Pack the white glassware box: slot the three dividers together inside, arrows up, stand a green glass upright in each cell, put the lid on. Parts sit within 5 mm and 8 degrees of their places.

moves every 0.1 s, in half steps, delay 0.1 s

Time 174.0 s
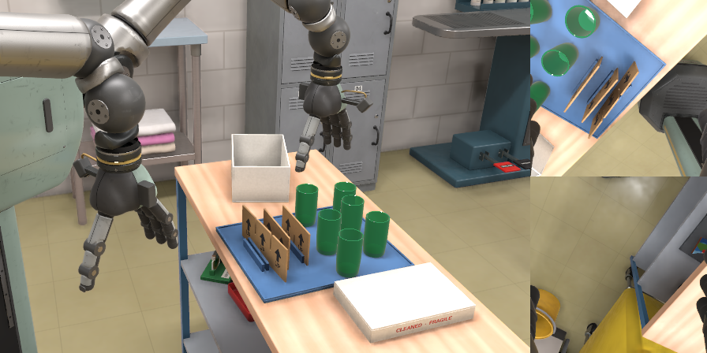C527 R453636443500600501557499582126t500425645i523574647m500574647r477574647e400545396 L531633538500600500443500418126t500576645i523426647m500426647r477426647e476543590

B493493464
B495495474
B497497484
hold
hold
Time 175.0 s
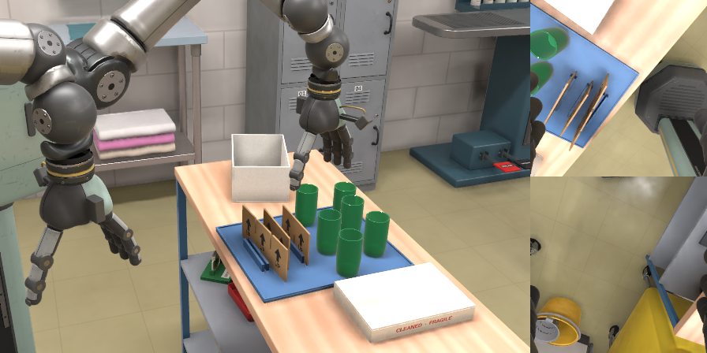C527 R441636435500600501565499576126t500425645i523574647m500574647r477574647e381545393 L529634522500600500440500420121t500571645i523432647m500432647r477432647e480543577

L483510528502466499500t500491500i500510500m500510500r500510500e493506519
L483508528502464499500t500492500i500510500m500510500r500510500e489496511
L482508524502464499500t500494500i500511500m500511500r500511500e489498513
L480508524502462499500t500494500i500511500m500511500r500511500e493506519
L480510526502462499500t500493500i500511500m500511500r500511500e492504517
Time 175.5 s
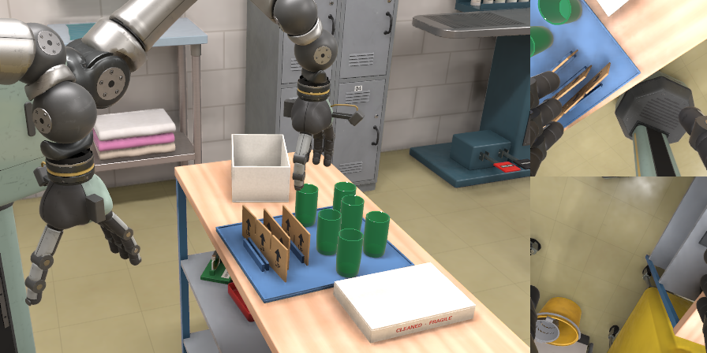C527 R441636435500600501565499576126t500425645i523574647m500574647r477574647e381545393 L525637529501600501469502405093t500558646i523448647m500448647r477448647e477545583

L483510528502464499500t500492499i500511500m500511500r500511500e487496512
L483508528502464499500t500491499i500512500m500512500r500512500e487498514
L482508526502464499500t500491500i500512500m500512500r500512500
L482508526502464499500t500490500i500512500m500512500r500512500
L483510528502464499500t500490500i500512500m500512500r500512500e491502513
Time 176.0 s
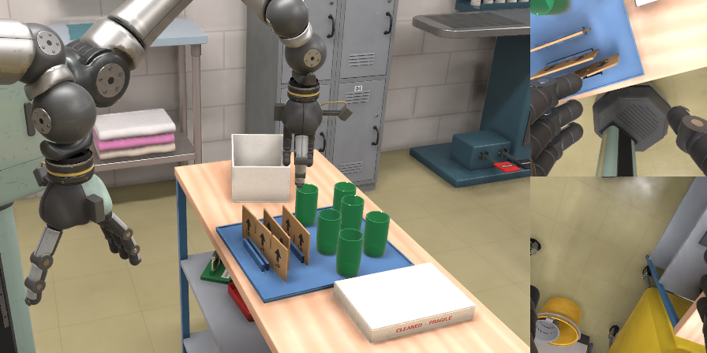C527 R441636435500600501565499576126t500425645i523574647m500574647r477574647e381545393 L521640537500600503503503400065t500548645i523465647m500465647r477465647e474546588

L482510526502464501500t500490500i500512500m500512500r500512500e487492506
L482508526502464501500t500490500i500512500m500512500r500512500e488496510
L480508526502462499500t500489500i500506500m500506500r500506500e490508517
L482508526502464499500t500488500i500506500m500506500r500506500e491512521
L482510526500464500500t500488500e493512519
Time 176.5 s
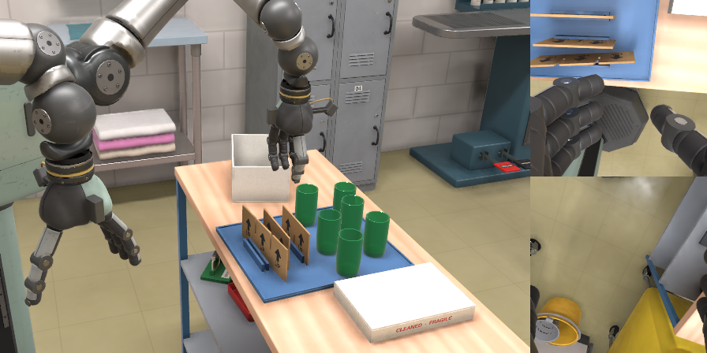C527 R441636435500600501565499576126t500425645i523574647m500574647r477574647e381545393 L517643544499600504538504407036t500534645i523480647m500480647r477480647e470547593

L483510528501464502500t500488500e489500511
L483508528502464501500t500497499i500503499m500503499r500503499e484488502
L482508526502464501500t500490497i500506498m500506498r500506498e485494506
L482508524502464499500t500497500i500501500m500501500r500501500e487504514
L482508526502464499500t500496500
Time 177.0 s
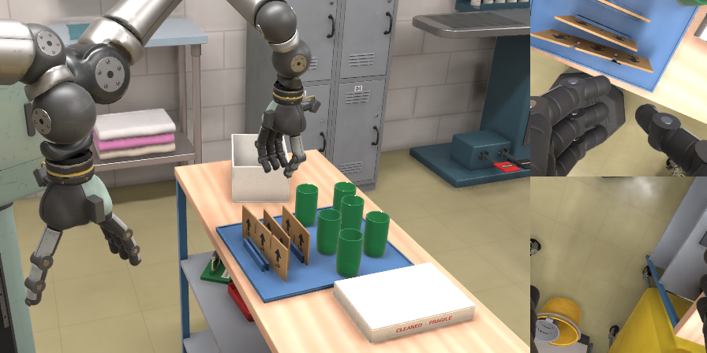C527 R441636435500600501565499576126t500425645i523574647m500574647r477574647e381545393 L512646551496600504567506426018t500521644i523486646m500486646r477486646e466547597

L483510528502464501500t500499500i500499500m500499500r500499500
L483510528501462502500t500491497i500504498m500504498r500504498
L482510526501464502500t500499500i500499500m500499500r500499500
L482508526501464502500t500500501
L482508526502464499500
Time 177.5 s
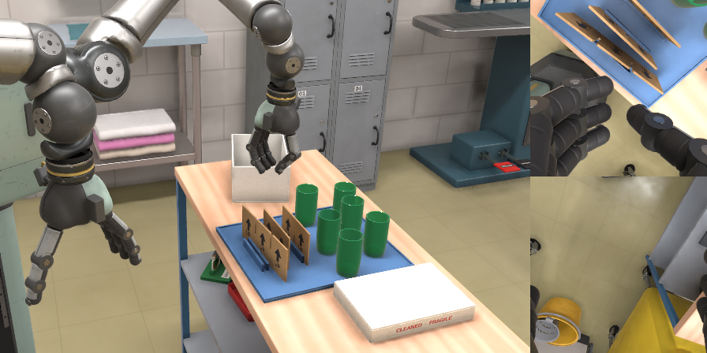C527 R441636435500600501565499576126t500425645i523574647m500574647r477574647e381545393 L508649558493600503588507453013t500516644i523486646m500486646r477486646e462549602

L483508528502464499500
L483510528501464502500
L483510528501462502500
L483510528501464502500
L483512528501464502500
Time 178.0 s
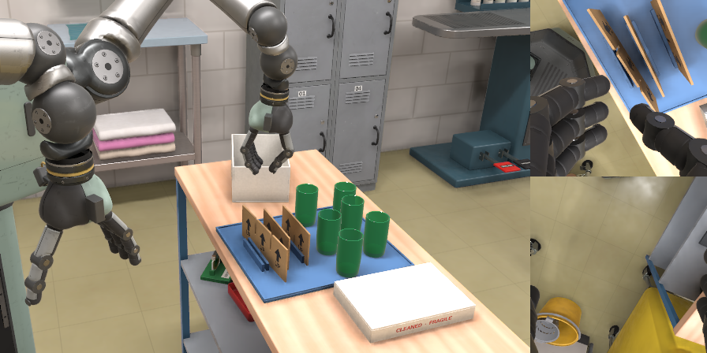C527 R441636435500600501565499576126t500425645i523574647m500574647r477574647e381545393 L504653566492600501599509486016t500518645i523484646m500484646r477484646e456551606

L482516526502464499500
L482520526502464499500
L482524526501464502500
L482528526501464502500
L483540528500464500500
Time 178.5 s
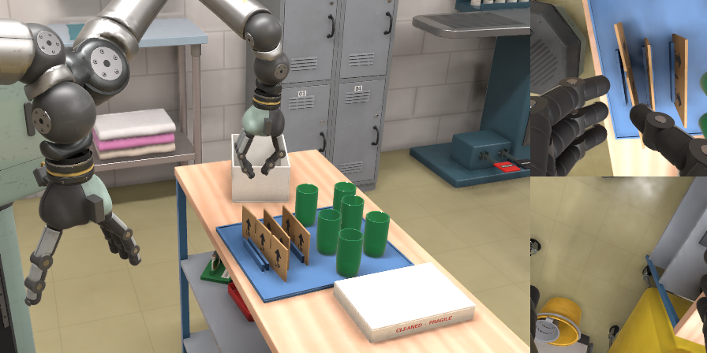C527 R441636435500600501565499576126t500425645i523574647m500574647r477574647e381545393 L500659573490600498597510520016t500518645i523484646m500484646r477484646e451553610

L483550528500464500500
L485560521500472500500
L487564514500480500500
L492554508500488500500
L497534503
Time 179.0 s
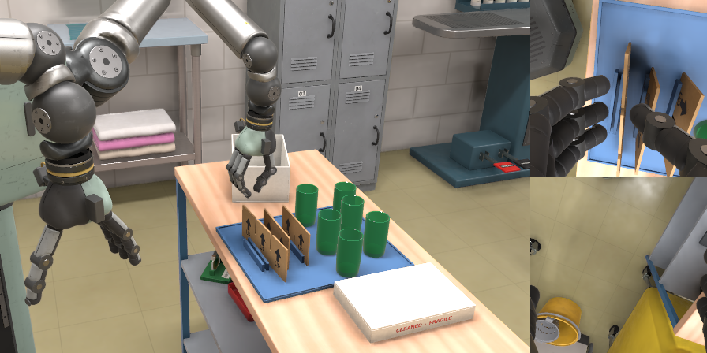C527 R441636435500600501565499576126t500425645i523574647m500574647r477574647e381545393 L497674579490599495589511545016t500518645i523484646m500484646r477484646e451558613

L498516501
hold
hold
hold
hold
hold
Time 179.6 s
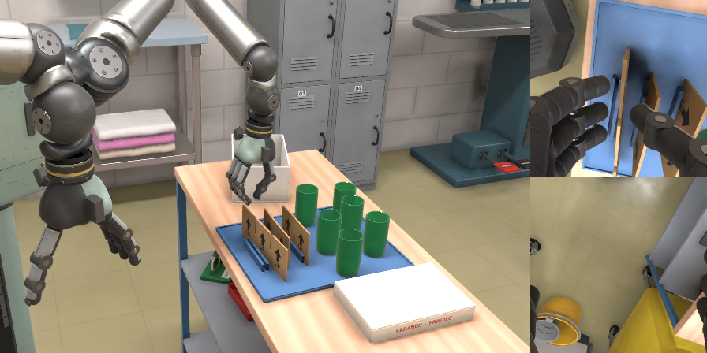C527 R441636435500600501565499576126t500425645i523574647m500574647r477574647e381545393 L497678579491599495588511546016t500518645i523484646m500484646r477484646e453560613

L496496499
hold
L496496499
hold
hold
L498508499t500498500i500501500m500501500r500501500
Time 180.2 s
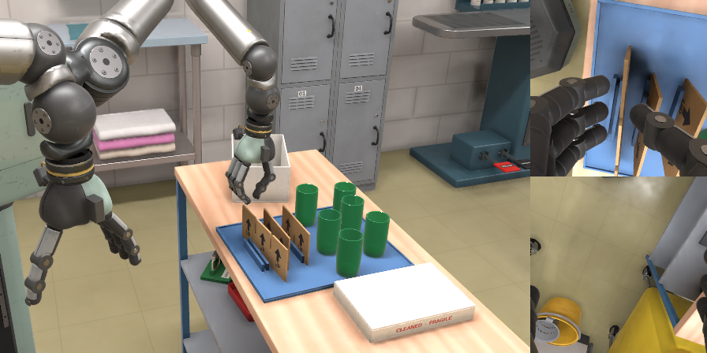C527 R441636435500600501565499576126t500425645i523574647m500574647r477574647e381545393 L497677579490599495588511546016t500518645i523484646m500484646r477484646e453560613

L496518499498498501500
L496530499t500493497i500504499m500504499r500504499
L498536501t500498500i500502500m500502500r500502500
L498536501t500495498i500502499m500502499r500502499
L496528499t500502502i500500501m500500501r500500501
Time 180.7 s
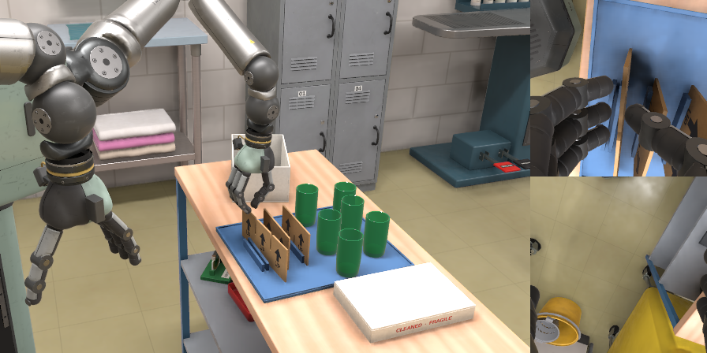C527 R441636435500600501565499576126t500425645i523574647m500574647r477574647e381545393 L497685579490599494588512546010t500514644i523487646m500487646r477487646e456563614

L496520499t500499500i500501500m500501500r500501500
L496512499t500495498i500503499m500503499r500503499
L498504501t500501500i500500501m500500501r500500501
Lt500502501i500499501m500499501r500499501
hold
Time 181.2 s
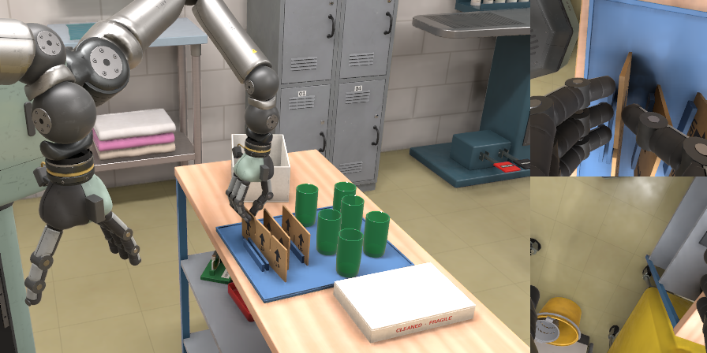C527 R441636435500600501565499576126t500425645i523574647m500574647r477574647e381545393 L497689579490599494588511546007t500513644i523488646m500488646r477488646e459566613

hold
hold
hold
hold
Lt500499500i500502500m500502500r500502500
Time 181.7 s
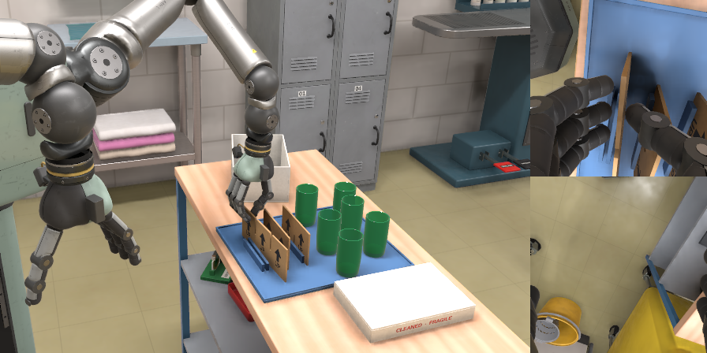C527 R441636435500600501565499576126t500425645i523574647m500574647r477574647e381545393 L497689579490599494588511546010t500515645i523487647m500487647r477487647e459566613

Lt500496500i500505500m500505500r500505500
Lt500495500i500506500m500506500r500506500
Lt500495500i500506500m500506500r500506500
Lt500495500i500506499m500506499r500506499
Lt500498499i500502499m500502499r500502499
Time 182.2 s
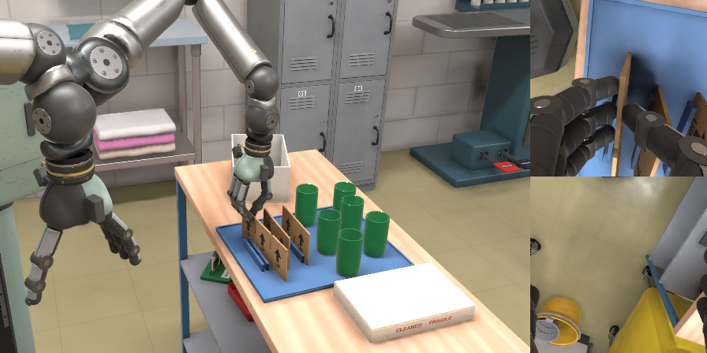C527 R441636435500600501565499576126t500425645i523574647m500574647r477574647e381545393 L497689579490599494588511546001t500511645i523492647m500492647r477492647e459566613

Lt500493497i500503498m500503498r500503498
Lt500489494i500505497m500505497r500505497
Lt500487494i500506497m500506497r500506497
L498488499i500507497m500507497r500507497
L498474499
L499452502
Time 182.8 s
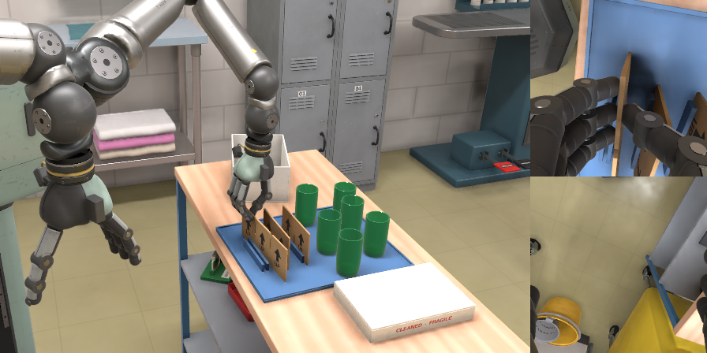C527 R441636435500600501565499576126t500425645i523574647m500574647r477574647e381545393 L497688578490599495588511546000t500510644i523493646m500493646r477493646e458565613

L498432507
L496418524500502500500e452460501
L496412545
L499422569500502500500
L497442586500504500500
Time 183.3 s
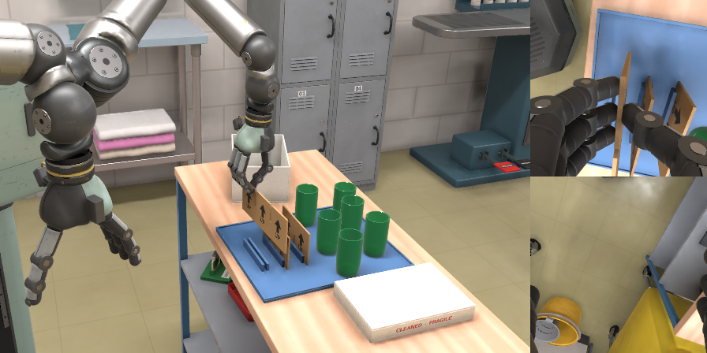C527 R441636435500600501565499576126t500425645i523574647m500574647r477574647e381545393 L496670584490599495588511546000t500510644i523493646m500493646r477493646e447555613

L496460599
L498472604500504500500
L499484608500504500500
L497492607500504500500
L495496609500504500500
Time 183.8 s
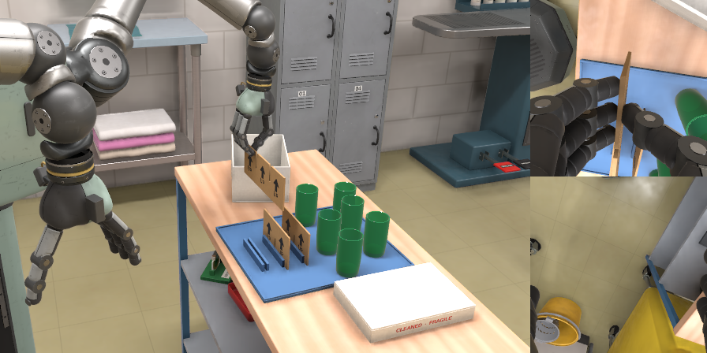C527 R441636435500600501565499576126t500425645i523574647m500574647r477574647e381545393 L496660610490599494590511543000t500510644i523493646m500493646r477493646e438548611

L495498609502504499500
L497500607502504499500
L497500607502504499500
L497500607502504499500
L497500607501504502500
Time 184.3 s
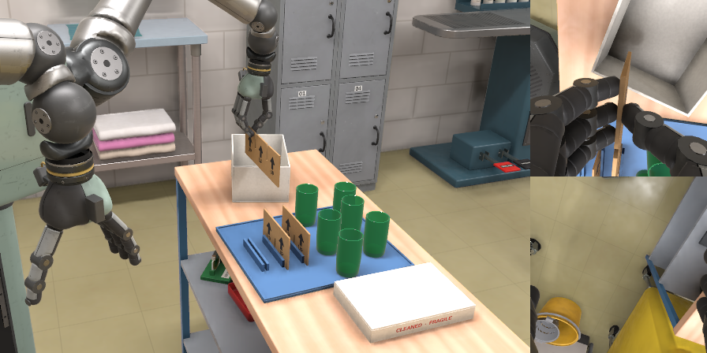C527 R441636435500600501565499576126t500425645i523574647m500574647r477574647e381545393 L495660640490599495591512539000t500510644i523493646m500493646r477493646e443549611

L497498607
L497500607502504499500
L496500597
L496498582502504499500
L496496561
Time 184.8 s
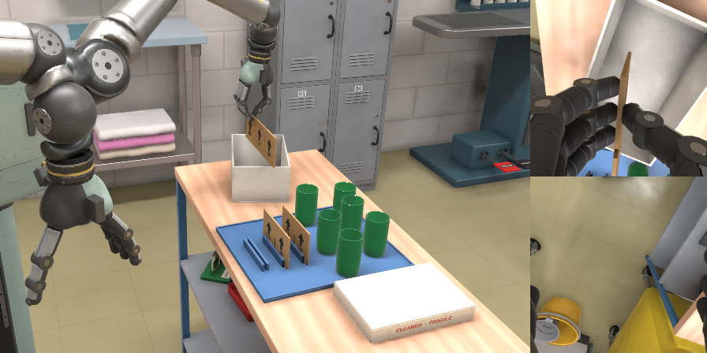C527 R441636435500600501565499576126t500425645i523574647m500574647r477574647e381545393 L495661668489599495592512536000t500510644i523493646m500493646r477493646e455560612

L497498540
L497498519
L498498507
hold
hold
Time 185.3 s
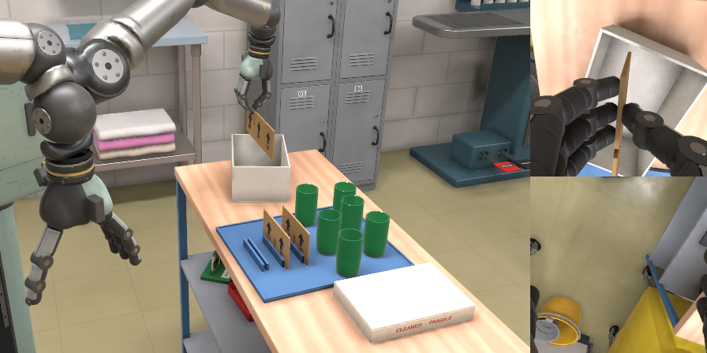C527 R441636435500600501565499576126t500425645i523574647m500574647r477574647e381545393 L495661678489599495593512535000t500510644i523493646m500493646r477493646e460567613

L498508499
L499518498499500498500
L500528500
L499538502500504500500
L505550503500514500500
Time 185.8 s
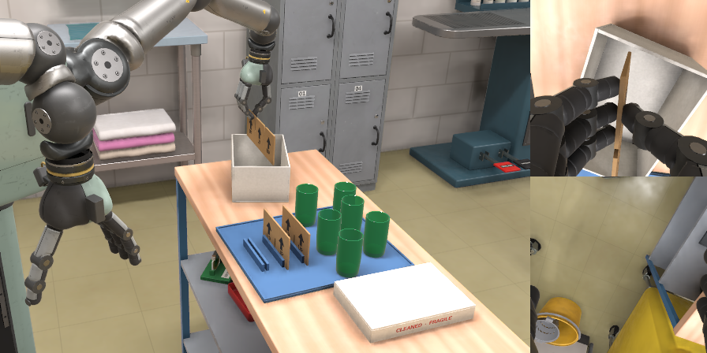C527 R441636435500600501565499576126t500425645i523574647m500574647r477574647e381545393 L495666678489599495593512535000t500510644i523493646m500493646r477493646e460569614

L511558503500522500500
L515558502500526500500
L517554501500528500500
L513544501500524500500
L508538500500518500500
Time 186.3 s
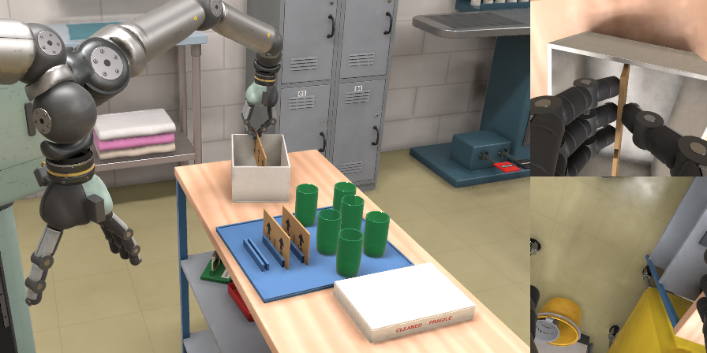C527 R441636435500600501565499576126t500425645i523574647m500574647r477574647e381545393 L499681679488599497598512514000t500510644i523493646m500493646r477493646e465580615

L504532499501512498500
L502528499
L498520501
L498514499500500500500
L498510499
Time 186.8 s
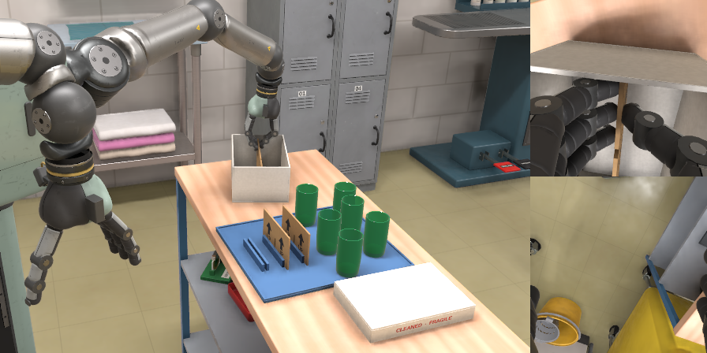C527 R441636435500600501565499576126t500425645i523574647m500574647r477574647e381545393 L500689679488599498599512507000t500510644i523493646m500493646r477493646e466586615

L498506499
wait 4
Lt500494497i500503499m500503499r500503499
Lt500501500i500501500m500501500r500501500
Li500499500m500499500r500499500
hold
Lt500501500i500499500m500498500r500499500
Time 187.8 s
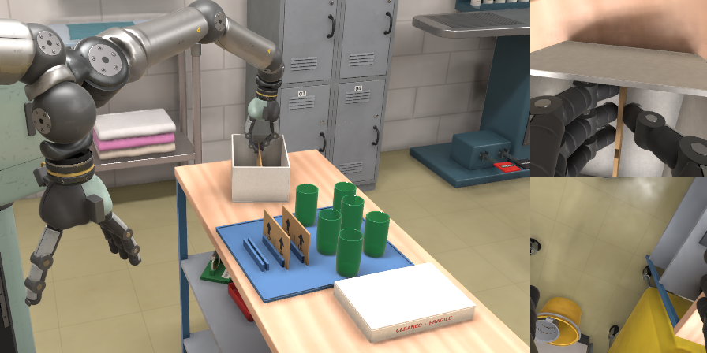C527 R441636435500600501565499576126t500425645i523574647m500574647r477574647e381545393 L501690679488599498599512507001t500512645i523492647m500493647r477493647e467588615

Li500498500r500498500
Lt500502500i500497500m500498500r500498500
Li500498500
Li500498500m500498500r500498500
Lm500498500r500498500
hold
L496498501i500499500
hold
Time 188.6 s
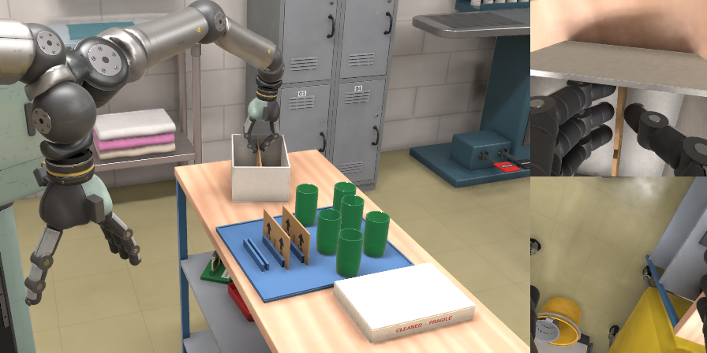C527 R441636435500600501565499576126t500425645i523574647m500574647r477574647e381545393 L501691679488599498599512507007t500514645i523489647m500489647r477489647e467588615

L498498499
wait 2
L496494499
L496492499
L498492499
L498492499
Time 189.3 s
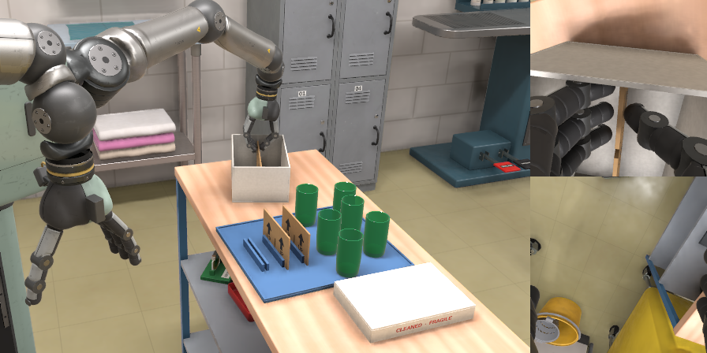C527 R441636435500600501565499576126t500425645i523574647m500574647r477574647e381545393 L500690679488599498599512507007t500514645i523488647m500488647r477488647e467587615

L498492499
L498492499
L498492499
L498492501
hold
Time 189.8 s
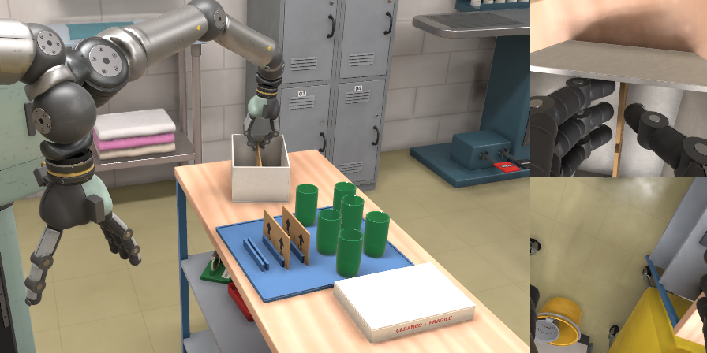C527 R441636435500600501565499576126t500425645i523574647m500574647r477574647e381545393 L501689679488599498599512507007t500514645i523488647m500488647r477488647e467586615

hold
hold
Lt500503500i500497500m500496500r500496500
Lt500504500i500496500
Lr500496500
hold
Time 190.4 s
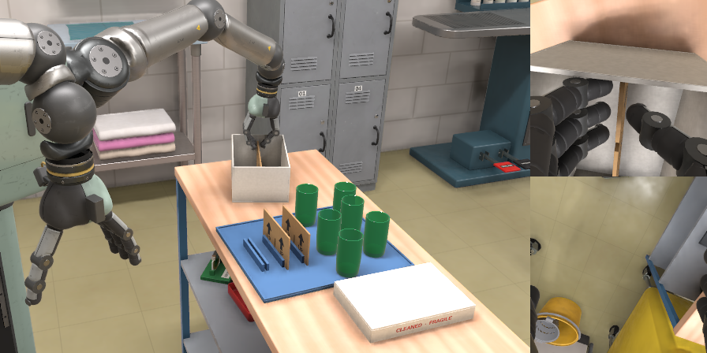C527 R441636435500600501565499576126t500425645i523574647m500574647r477574647e381545393 L501688679488599498599512507013t500516645i523485647m500485647r477485647e467586615

hold
hold
L498482499t500501500i500499500m500499500
L497464497
L496440485500498500500
L500428465500496500500
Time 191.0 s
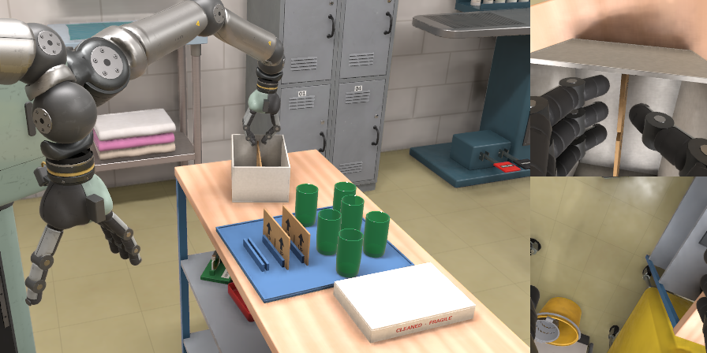C527 R441636435500600501565499576126t500425645i523574647m500574647r477574647e381545393 L501684679488599498599512507016t500518645i523484647m500484647r477484647e466583615

L508436438500494500500e485432490
L513456413498492501500
L518474401498490501500
L518488400500490500500
L517496398499490498500
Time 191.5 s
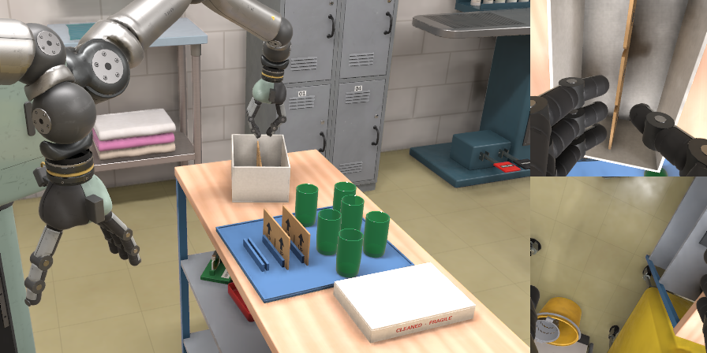C527 R441636435500600501565499576126t500425645i523574647m500574647r477574647e381545393 L505671659488599498598512514017t500518645i523483647m500484647r477484647e461565612

L517498396498490499500
L515500398498490501500
L515500398500490500500
L518500400500490500500
L518498400498490499500
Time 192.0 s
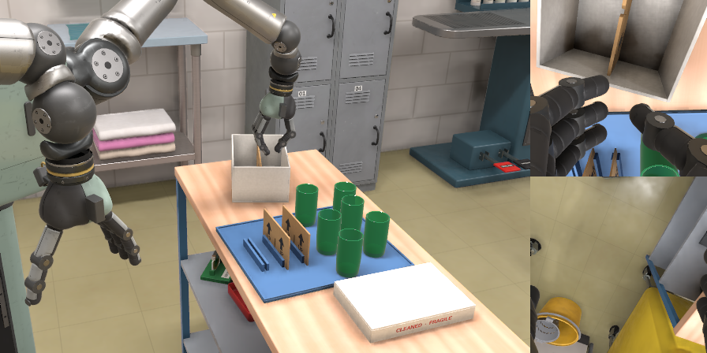C527 R441636435500600501565499576126t500425645i523574647m500574647r477574647e381545393 L510671631489599497597511523017t500518645i523483647m500484647r477484647e456558611

L517500396498490499500
L515500398500490500500
L517500396500490500500
L515500398498492501500
L517504398498492501500
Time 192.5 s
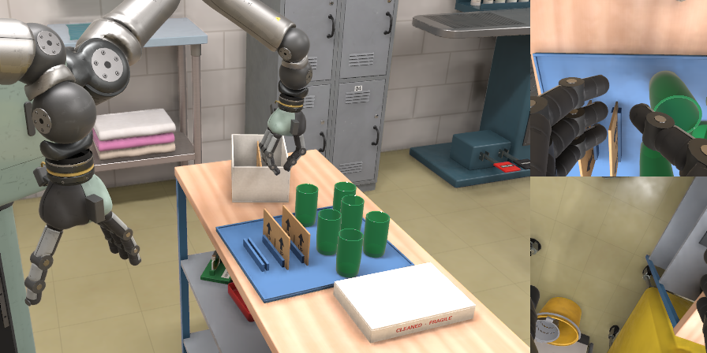C527 R441636435500600501565499576126t500425645i523574647m500574647r477574647e381545393 L515671603490599496594511532017t500518645i523483647m500484647r477484647e458559611

L515510404500490500500e533538499
L512518416499492498500
L510524433499494498500
L505526459500496500500
L501522481
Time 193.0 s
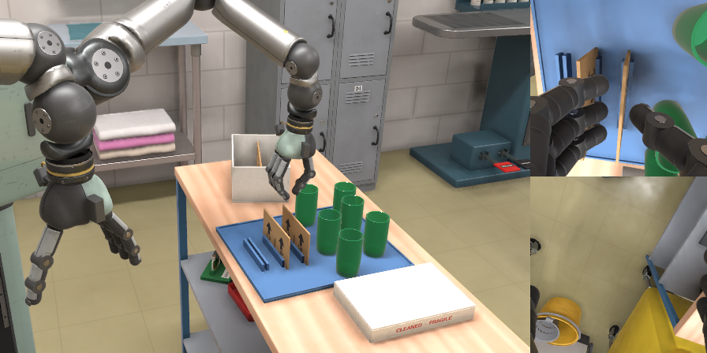C527 R441636435500600501565499576126t500425645i523574647m500574647r477574647e381545393 L520676580490599496592511538017t500518645i523483647m500484647r477484647e466568610

L498512494
hold
hold
hold
L498508501
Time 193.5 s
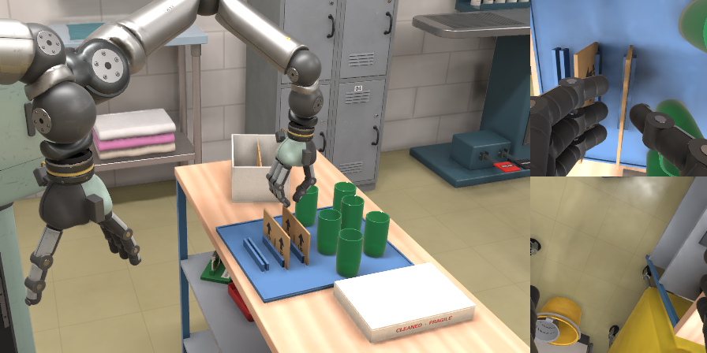C527 R441636435500600501565499576126t500425645i523574647m500574647r477574647e381545393 L520679579490599495592511539017t500518645i523483647m500484647r477484647e468570610

L498518501
L498528501
L498534501
L496536499
L498528499
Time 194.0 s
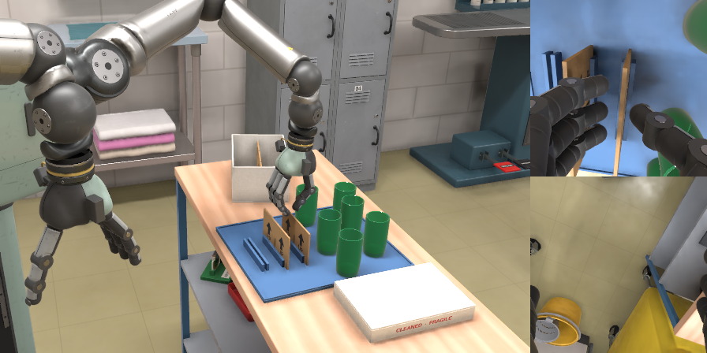C527 R441636435500600501565499576126t500425645i523574647m500574647r477574647e381545393 L520686579490599495592511539017t500518645i523483647m500484647r477484647e470573609

L498518499
L496510501
L496504501
hold
hold
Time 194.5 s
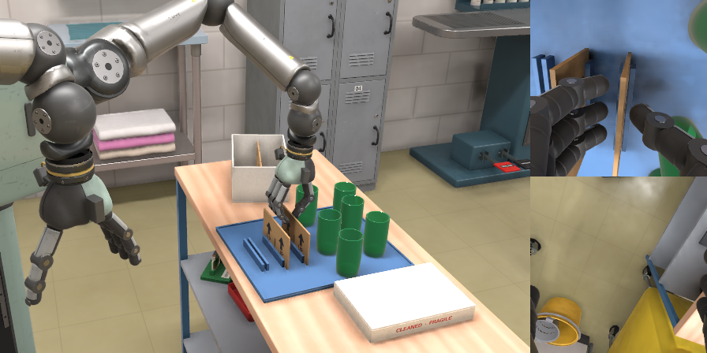C527 R441636435500600501565499576126t500425645i523574647m500574647r477574647e381545393 L520690579490599495592511539017t500518645i523483647m500484647r477484647e472576609

Lt500498500i500502500m500502500r500502500
Lt500495500i500506500m500505500r500505500
Lm500505500r500505500
Lt500495500i500506500m500505500r500505500
Lt500495500i500506500m500506500r500505500
Lt500495500i500506500m500506500r500505500
Lt500495500i500506500m500506500r500506500
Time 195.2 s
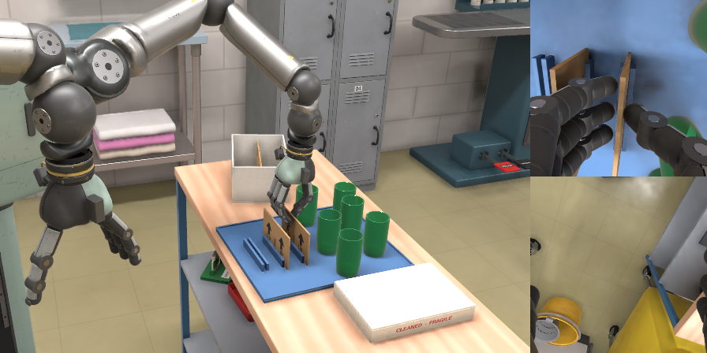C527 R441636435500600501565499576126t500425645i523574647m500574647r477574647e381545393 L520690579490599495592511539005t500513645i523490647m500490647r477490647e472576609

Lt500496499i500503499m500503499r500502499
Lt500486493i500507496m500507496r500507496
Lt500477486i500512493m500511494r500511494
Lt500474484i500514493m500513493r500513494
L498486501m500513494r500513494
L498470501t500476486
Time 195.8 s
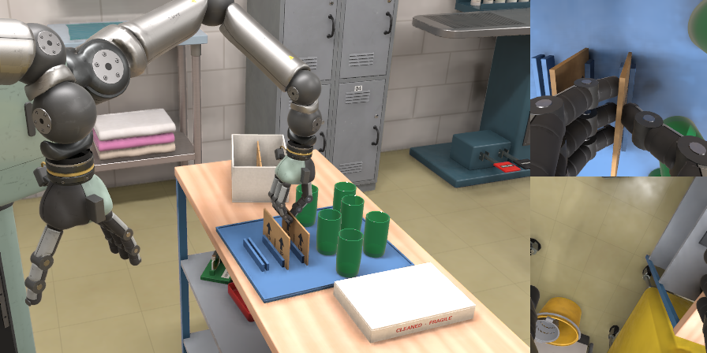C527 R441636435500600501565499576126t500425645i523574647m500574647r477574647e381545393 L520690579490599495592511539000t500509644i523494646m500493646r477493646e472576609

L496448501
L493432506498498501500
L490418524500492500500
L486414546500486500500
L479426566500480500500
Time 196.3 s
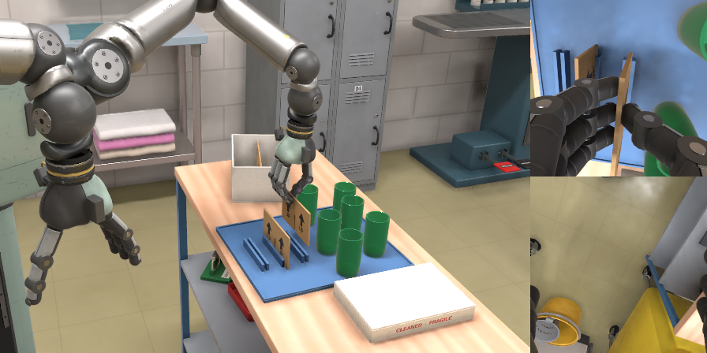C527 R441636435500600501565499576126t500425645i523574647m500574647r477574647e381545393 L519676582490599495590511541000t500509644i523494646m500493646r477493646e466567610

L473442582500476500500
L470460594500474500500e447472513
L469474598500472500500e454484513
L468484600500472500500e461490511
L468490602500470500500
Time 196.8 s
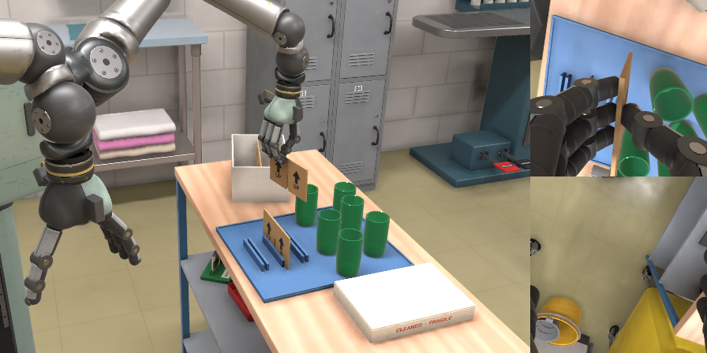C527 R441636435500600501565499576126t500425645i523574647m500574647r477574647e381545393 L513662604492599493579511560000t500509644i523494646m500493646r477493646e450557613

L468496602500470500500
L466498601500472500500
L466500601502472501500
L466500603502470501500
L468500600500470500500
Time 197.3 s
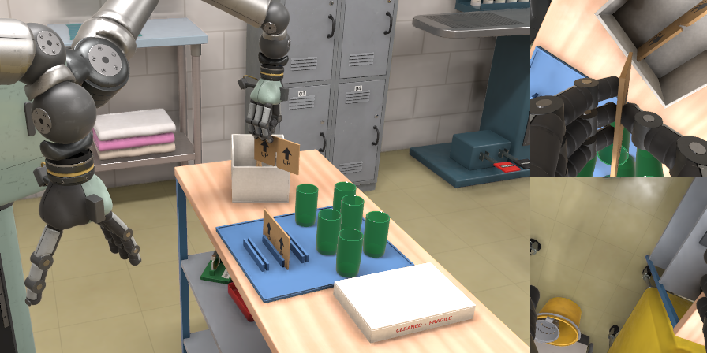C527 R441636435500600501565499576126t500425645i523574647m500574647r477574647e381545393 L504661632494599490559512580000t500509644i523494646m500493646r477493646e443556615

L468500600500470500500
L467500598502472499500
L467500598502472499500
L471500589502474499500
L477498573502478499500
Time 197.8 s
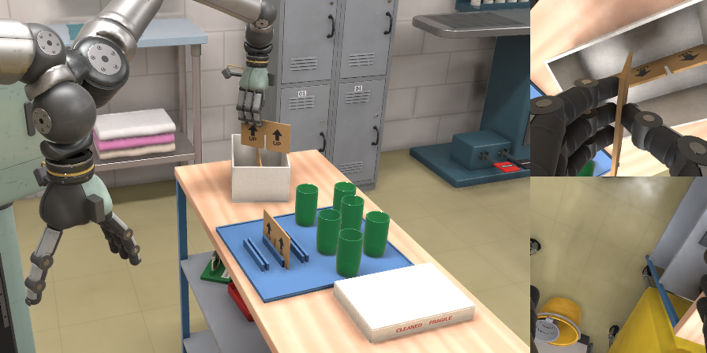C527 R441636435500600501565499576126t500425645i523574647m500574647r477574647e381545393 L496662659497599488535512593000t500509644i523494646m500493646r477493646e444562618

L482498553502484499500
L486498533502490499500
L492498515
hold
hold
